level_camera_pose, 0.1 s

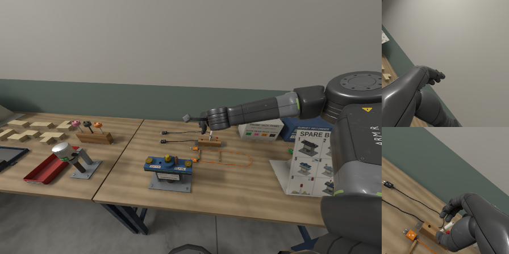R 59 404 484, -8 97 23, -2 -23 97, 26, tips 15 26 124, 24 68 125, 6 67 125, -10 40 66, -21 39 59. L -264 -19 187, 50 8 86, 84 19 -50, 96, tips 15 12 123, 21 -106 124, 4 -106 125, -13 -107 122, -28 -104 102. Base. Head -15 38. Camera 1428, 0 63 78, 100 0 0
R515601371492597523498477597026t500500500i500500500m500500500r500500500l500500500 L434495297550508586584519450096t500500500i500500500m500500500r500500500l500500500 B500500500 E500500

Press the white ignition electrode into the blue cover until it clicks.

R522605381495599514495486599026
